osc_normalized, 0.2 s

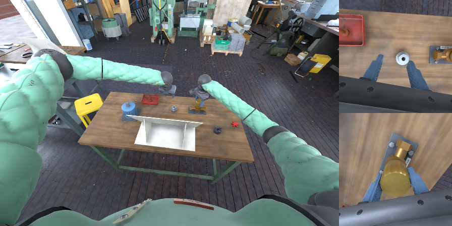R 836 -274 944, 0 0 -100, 89 45 0, 53. L 858 -37 1014, 34 -12 -93, -34 -94 0, 52. Head -3 49. Camera 146 -6 1638, 65 -3 -76, -5 -100 0

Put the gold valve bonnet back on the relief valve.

[0.000, 0.001, -0.008, 0.000, 0.000, -0.440, 0.24, 0.000, 0.000, 0.000, 0.000, 0.000, 0.000, 0.05, 0.000, 0.000]
